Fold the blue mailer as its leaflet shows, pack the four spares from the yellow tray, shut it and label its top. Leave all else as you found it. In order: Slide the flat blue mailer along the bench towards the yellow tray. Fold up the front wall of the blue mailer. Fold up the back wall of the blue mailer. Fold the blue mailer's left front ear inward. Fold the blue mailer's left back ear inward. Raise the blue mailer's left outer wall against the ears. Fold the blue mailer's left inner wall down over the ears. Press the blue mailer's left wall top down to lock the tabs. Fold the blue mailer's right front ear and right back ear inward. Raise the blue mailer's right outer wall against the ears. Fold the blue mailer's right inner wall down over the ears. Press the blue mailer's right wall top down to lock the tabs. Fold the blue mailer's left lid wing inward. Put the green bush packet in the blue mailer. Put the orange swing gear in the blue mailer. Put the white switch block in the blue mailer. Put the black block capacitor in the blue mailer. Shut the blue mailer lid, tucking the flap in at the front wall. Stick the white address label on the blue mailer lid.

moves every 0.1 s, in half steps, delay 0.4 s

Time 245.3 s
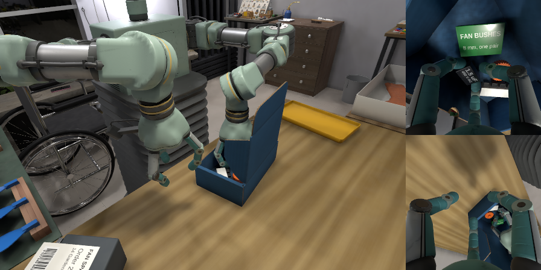C534 R480590348505599513541486590058t500463646i532518647m468519646e406528343 L518622387500600500569500428033t500520643i524491645m474490645e554551447

hold
L502496503
hold
hold
L500498504
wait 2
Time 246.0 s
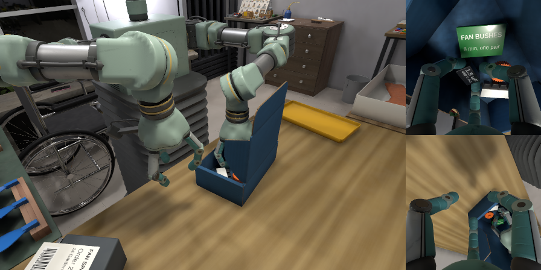C534 R480591348505599513541486590058t500463646i532518647m468519646e406528343 L518622388500600500569500428033t500520643i524491645m474490645e554551447

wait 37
Li488503496m512503496
Lt500503501i492501497m509501497
Lt500510503i500496500m501497500
Lt500514503i506493501m496494501
Li506492501m495493501
Lt500507501i505493501m496493501
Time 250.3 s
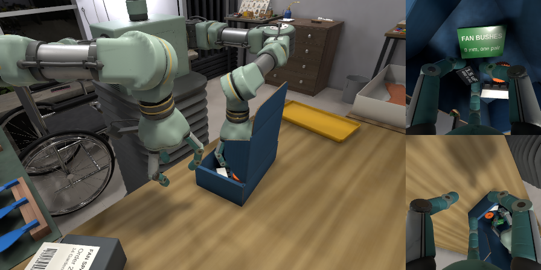C534 R480591348505599513541486590058t500463646i532518647m468519646e406528343 L518622388500600500569500428033t500520643i524492645m474491645e554552447

Li502496501m498496501
hold
hold
Li499501500m500501500
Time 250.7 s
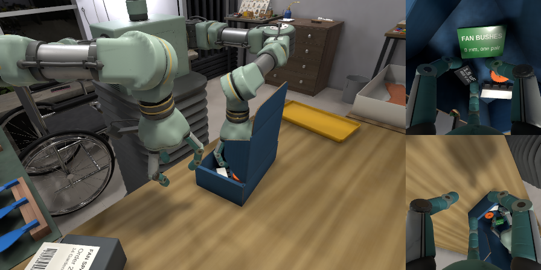C534 R480591348505599513541486590058t500463646i532518647m468519646e406528343 L518622388500600500569500428051t500533646i530484646m470484646e554552447

L499494503
L499466503
L498432504
L492394514
L480378532500498500500
L466394566500484500500
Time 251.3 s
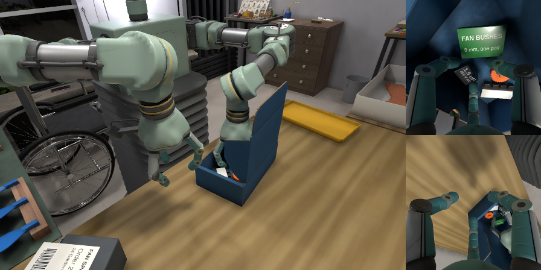C534 R480591348505599513541486590058t500463646i532518647m468519646e406528343 L518620388500600500569500428054t500535646i530483647m469483647e554551447

L455426597500468500500
L462462590500466500500
L478484559
hold
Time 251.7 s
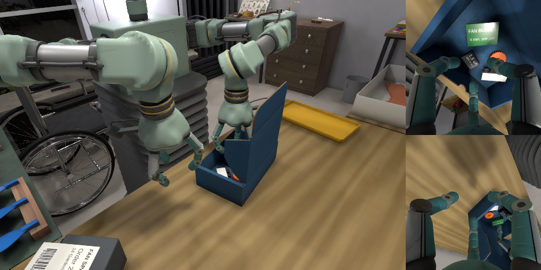C534 R480590348505599513541486590058t500463646i532518647m468519646e406528343 L516604391500600500571500429054t500535646i530483647m469483647e555540450

hold
hold
hold
Ri498499499 L514496526501458502500
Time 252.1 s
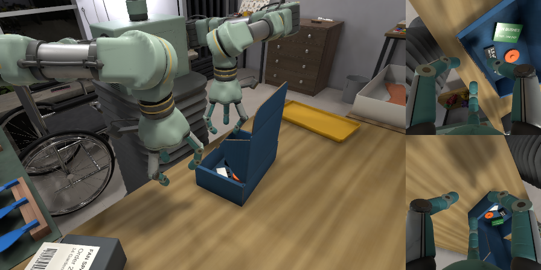C534 R480590348505599513541486590058t500463646i532518647m468519646e406528343 L511600403501600499580499440054t500535646i530483647m469483647e558537454

Rt500503499i494497498m504497499 L530494552500414500500
Rt500503500i497498499m502498500 L545494571500378500500
R500494504499496498500t500502500i497499500m502498500 L550494579500366500500
R498482508495478496500t500502500i497498500m503498500 L550494579500364500500
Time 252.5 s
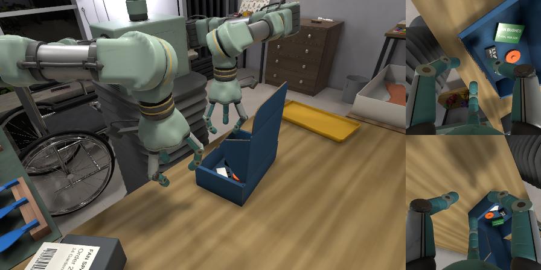C534 R480591348505599513541486590058t500463646i531518647m468519646e406528343 L512600404500600500586500448054t500535646i530483647m469483647e559538455

R496468509492454491500t500501500i499500500m501500500 L550494579500362500500
R492450514486428485500t500503499i497498499m504498499 L554498577498362501500
R492438517484408482500t500501500i500499500m501500500 L563508569498366504500
R491430520482396478500t500502500i497498500m504498500 L583536538490396511500
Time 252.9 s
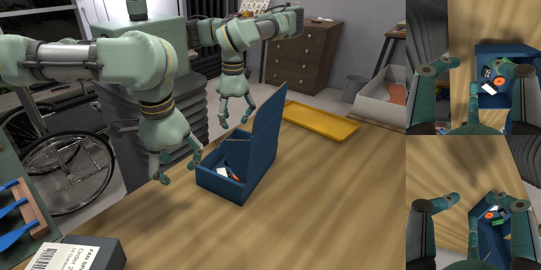C534 R480589348506599512536487592050t500466646i527516646m471516646e406528343 L520599416500600500598500518054t500535646i530483647m469483647e566542466

R492428521482392478500t500500501i503502501m499501501 L604564503485432517500
R501428523479390478500 L607578478480466517500
R513430527478390476500 L594574469481486515500
R536432534477390474500 L562550478
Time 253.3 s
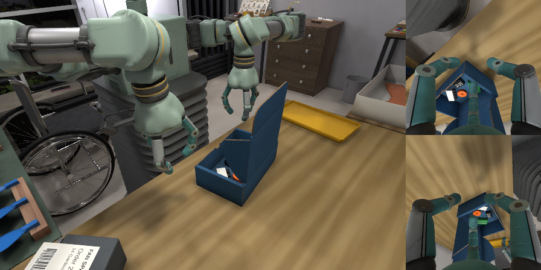C534 R479582350510599508494493600046t500467646i526515646m473516646e402523344 L529601425498600498568503573054t500535646i530483647m469483647e573549481

R557436545475392476500e531470511
R586440554474394474500e560468512 L510506496496500500500
R611444563472396470500e581470512
R628446568474398469500
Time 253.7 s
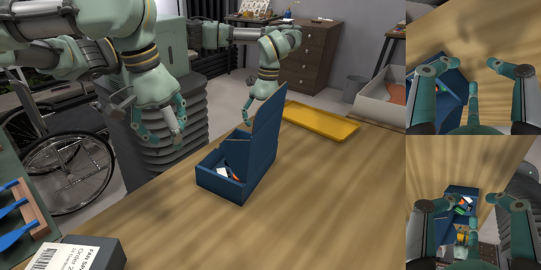C534 R482569354521598505433511573049t500467647i529517646m472516647e399520346 L545613420490599487556516581054t500535646i530483647m469483647e575561493

R634448569474398469500
R635450568474400469500
R633450568474402469500
R617456561476414473500
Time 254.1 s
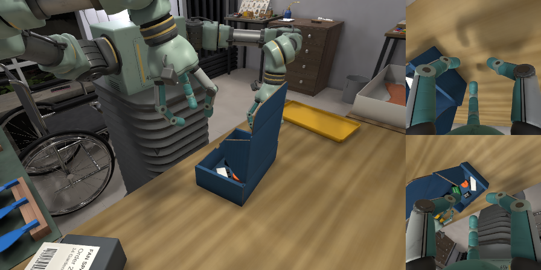C534 R497561362531595505409528529050t500467647i529517646m472516647e410514348 L545613420490598486556518581054t500535646i530483647m469483647e575562494

R596462551481430477500
R561476533488454484500
R530486517494476490500
hold
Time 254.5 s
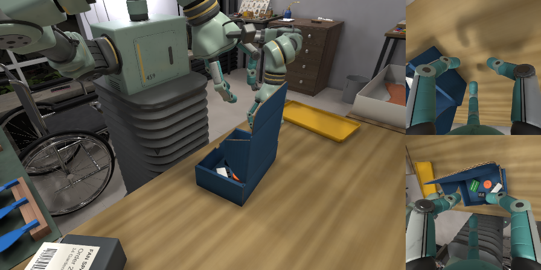C534 R519554373541590511413543474050t500467647i529517646m472516647e427513351 L545613420490598486556518581054t500535646i530483647m469483647e575562494

hold
hold
hold
hold
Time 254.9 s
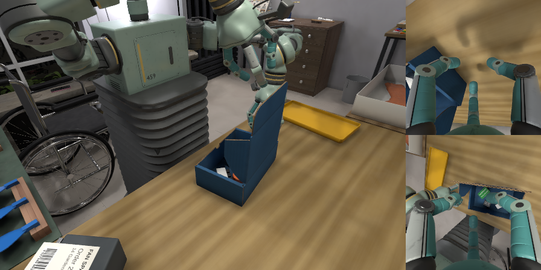C534 R527551377545588515424546455050t500467647i529517646m472516647e433513353 L545613420490598486556518581054t500535646i530483647m469483647e575562494

hold
L496498500
L494498499
hold
L497498499
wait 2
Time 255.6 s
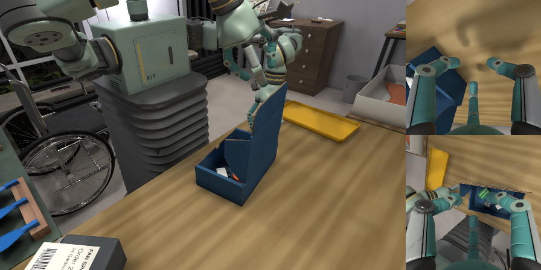C534 R527551377545588515424547455050t500467647i529517646m472516647e433513353 L545613420490598486556518581054t500535646i530483647m469483647e575562494

Lt500504502i504498501m497498501
Lt500523503i520488502m481488502
Lt500550497i544474496m457474496
Lt500563484i554469487m446469486
Lt500552478i548472479m452472479
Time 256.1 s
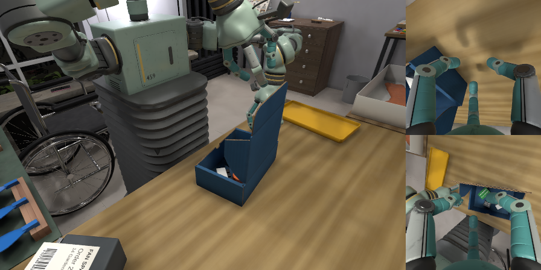C534 R527551377545588515424547455050t500467647i529517646m472516647e433513353 L545614419490598486556518581057t500537647i531482647m468482647e575562493

hold
hold
Lt500508493
Lt500505495
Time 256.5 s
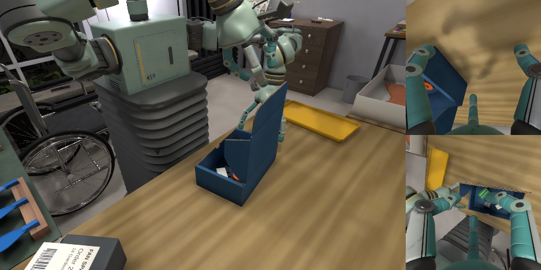C534 R527551377545588515424547455050t500467647i529517646m472516647e433513353 L545614419490598486556518581142t500601634i587449636m413449636e575562493

Lt500501497
Lt500500499
Lt500499500i499501501m501501501
Lt500493505i490506508m510506508
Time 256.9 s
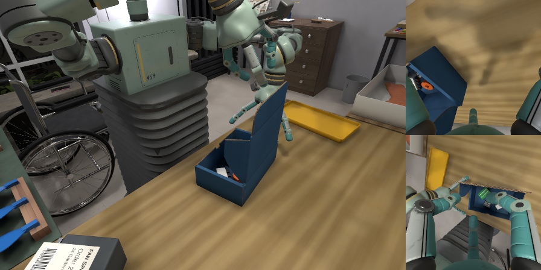C534 R527551377545588515424547455050t500467647i529517646m472516647e433513353 L545614419490598486556518581142t500609628i595445629m405445629e575562493

Lt500496503i497502502m503502502
Lt500492506i491506508m509505507
Lt500482510i476514513m523513513
Lt500498501i496503503m504503503
Lt500506497i507496494m494497495
hold
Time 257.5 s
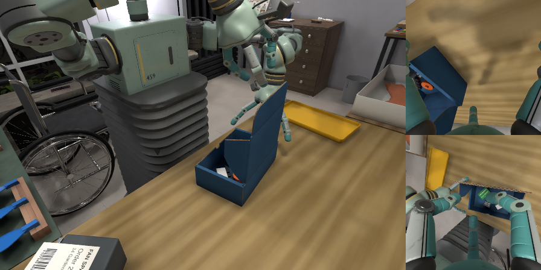C534 R527551377545588515424547455050t500467647i529517646m472516647e433513353 L545614419490598486556518581142t500604631i589448634m410448633e575562493

hold
hold
hold
L487510482
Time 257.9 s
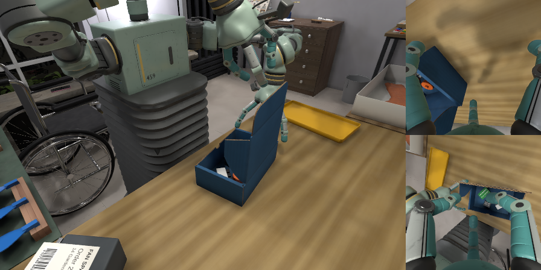C534 R527551377545588515424547455050t500467647i529517646m472516647e433513353 L545614419490598486556518581142t500601633i585451637m415451637e575562493

L475522464500502500500
L462524448
L460516445
L469504458
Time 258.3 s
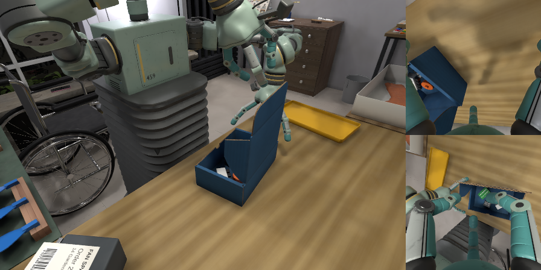C534 R527551377545588515424547455050t500467647i529517646m472516647e433513353 L545614419490598485556518581142t500604631i590448632m410448633e575562493

hold
hold
hold
Lm499499499
